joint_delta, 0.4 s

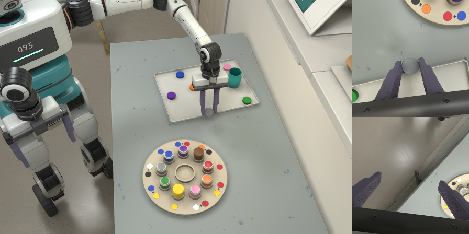R joints 115 25 -94 87 -68 98 -117, 466 -100 313, 0 0 -100, 0 100 0, 128. L joints 94 73 -109 79 -81 64 -23, 499 498 78, 18 -9 -98, -47 -88 -1, 38. Torso joints 380. Camera 1108 -157 1123, -49 39 -78, 62 79 1

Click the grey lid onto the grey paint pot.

R506499498497505501498500 L533419482570478500627494 T497
